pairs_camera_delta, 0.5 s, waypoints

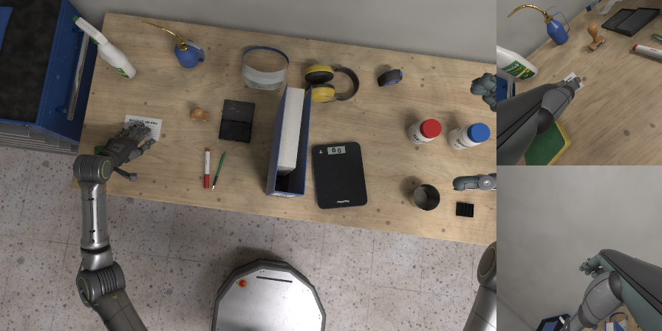R 301 -42 448, -94 -23 23, 24 -97 1, 114, tips 18 -13 147, 25 124 148, 5 125 149, -15 125 145, -33 123 122. L -380 -10 1155, -4 37 93, -22 90 -37, 37, tips 66 -123 88, 32 -171 115, 3 -185 118, -21 -172 116, -47 -145 104. Camera 1170, 1 -12 -99

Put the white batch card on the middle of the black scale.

R: position x=+0 y=-1 z=+1 rotation rx=+0.0 ry=-0.1 rz=+0.0 | L: position x=+76 y=+52 z=-2 rotation rx=-0.9 ry=+0.1 rz=+0.2 grip=-1 index index_x=+1 index_y=+0 index_z=+0 middle middle_x=+4 middle_y=+3 middle_z=+5 ring ring_x=+0 ring_y=+0 ring_z=-1 little little_x=+0 little_y=-2 little_z=-3
